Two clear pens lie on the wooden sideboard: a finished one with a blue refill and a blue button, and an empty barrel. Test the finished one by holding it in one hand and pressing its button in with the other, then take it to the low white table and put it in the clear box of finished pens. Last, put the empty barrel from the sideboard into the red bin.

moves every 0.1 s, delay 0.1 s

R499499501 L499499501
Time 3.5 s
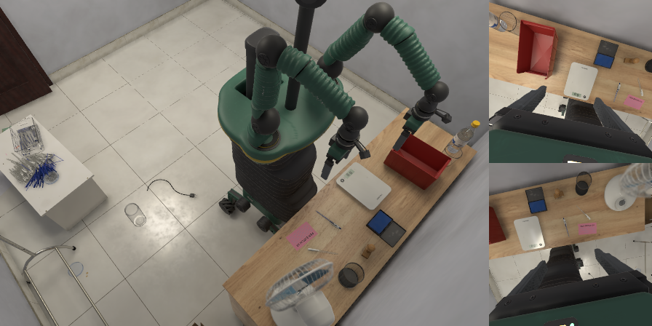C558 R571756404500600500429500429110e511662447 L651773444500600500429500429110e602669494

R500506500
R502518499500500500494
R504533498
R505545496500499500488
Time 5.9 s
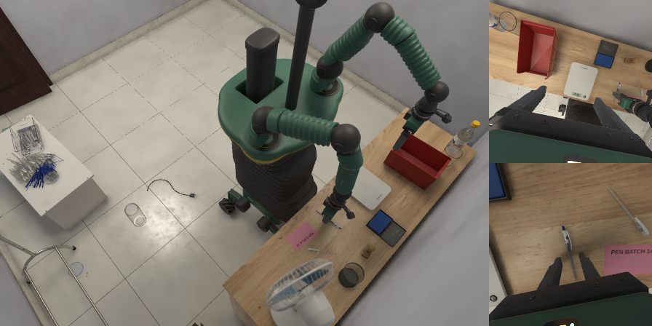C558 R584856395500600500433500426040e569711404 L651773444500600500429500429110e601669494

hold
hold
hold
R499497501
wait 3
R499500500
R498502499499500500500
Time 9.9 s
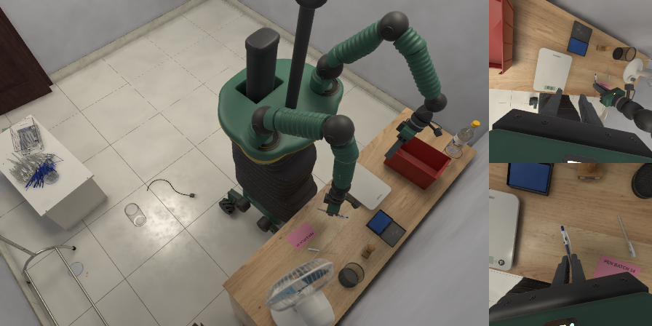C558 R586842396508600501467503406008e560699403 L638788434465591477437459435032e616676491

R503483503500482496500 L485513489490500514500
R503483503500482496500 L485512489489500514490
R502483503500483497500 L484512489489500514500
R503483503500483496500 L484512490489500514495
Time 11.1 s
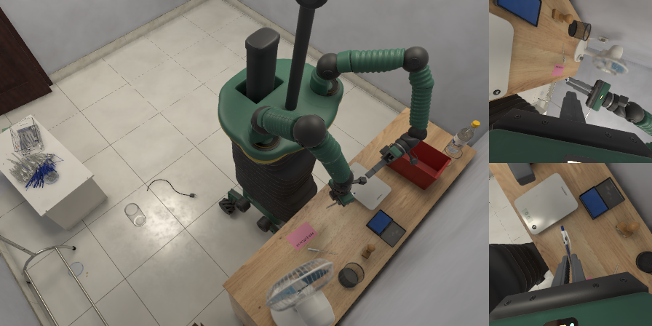C558 R591821400521597511543501410008e535688394 L617805419423536447481408465000e649713492

R503488504500490498500 L484507490497499505500
R501491503501494498500 L487506492
R500495502501497499500
L496499499
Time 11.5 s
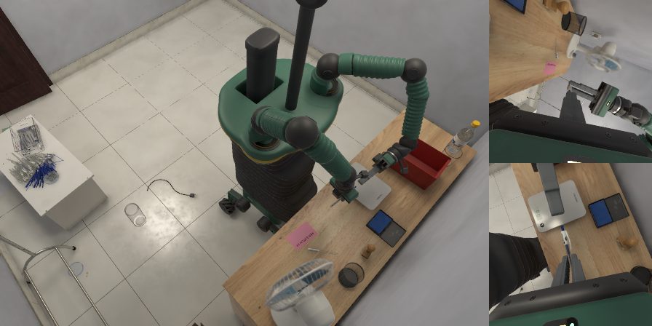C558 R592816401522597515557500418008e529688392 L610809414421526445490405471000e651724489

hold
hold
L500499501
hold
L497500499
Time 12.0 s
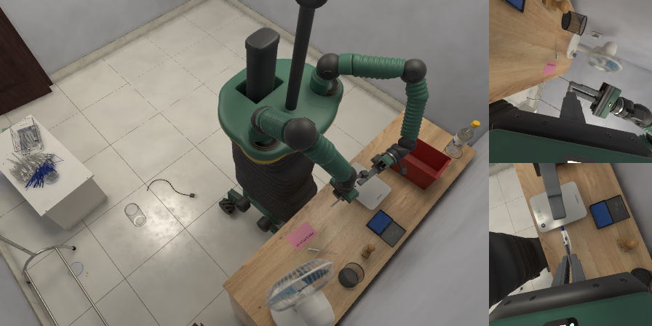C558 R593816401521597515557500418008e529688392 L610809414421526445490405470000e651723489

L492501496
L490501494
L491501494
L493501496
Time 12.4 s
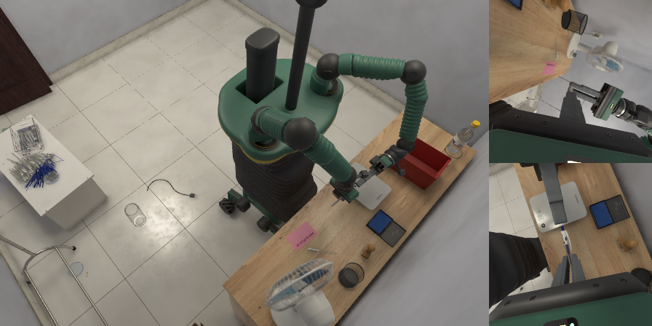C558 R593816401521597515557500418008e529688392 L608810412421526445490405470000e651724488

L494501497
R500498501 L494500497
L495500498
R500498501500500499500 L496499499
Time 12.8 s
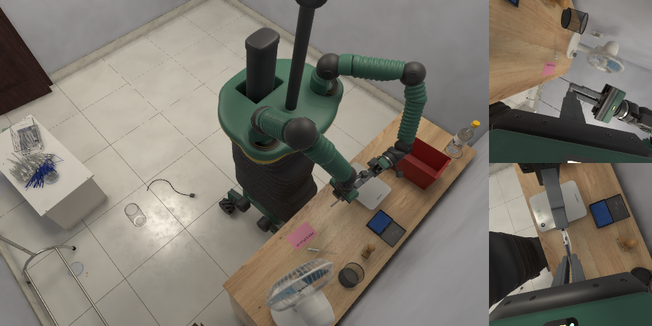C558 R592816401521597515557500418008e529688392 L606810411421526445490405470000e651725487

hold
hold
hold
L508495507
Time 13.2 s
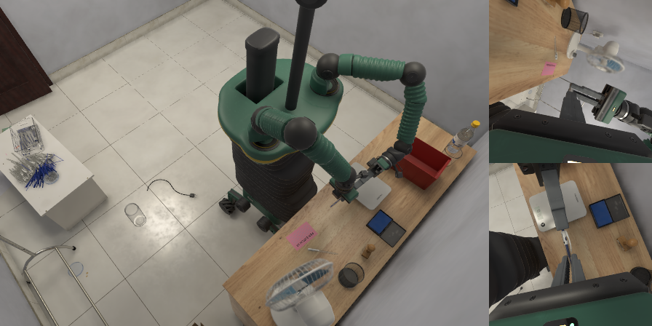C558 R592816401521597515557500418008e529688392 L605811410421526444490405470000e651725487

L518492514
L522491517e501493507
L519492516
L510495510
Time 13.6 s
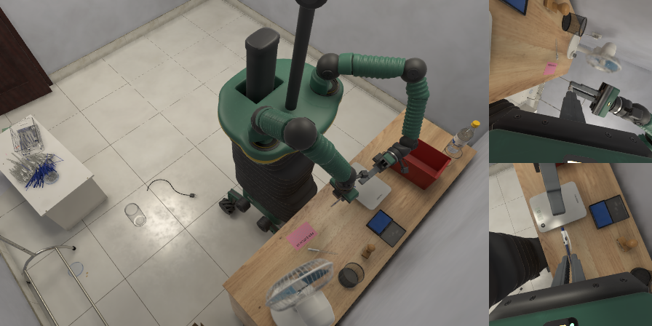C558 R592816401522596515557500418008e529688392 L613808415421526444490405470000e651723490

L503497504
hold
hold
hold
hold
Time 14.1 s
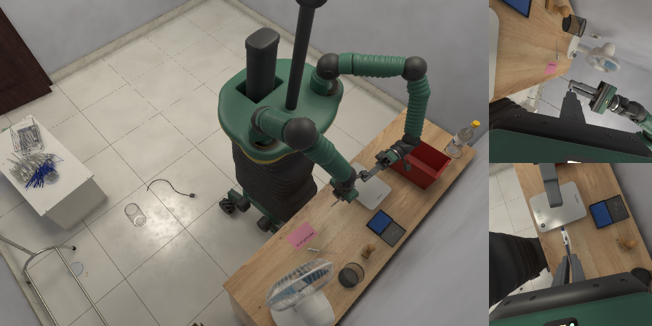C558 R592816401522597515557500418008e529688392 L615807417421526445490405470000e652722491

hold
L498497500
hold
L499498501
L499499501
hold
B499500500
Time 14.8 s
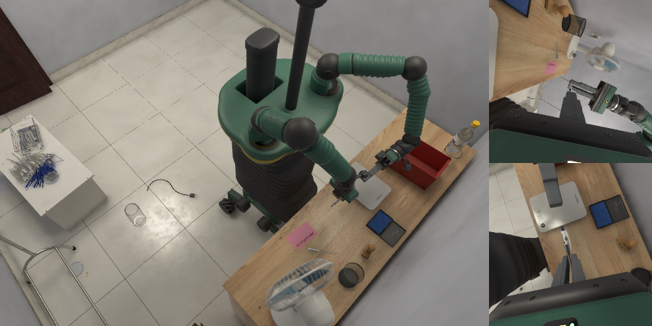C558 R592816401522597515557500418008e529688392 L614807417421526445490405470000e651722491

B496500500
B492500500
B487500500
B482501500
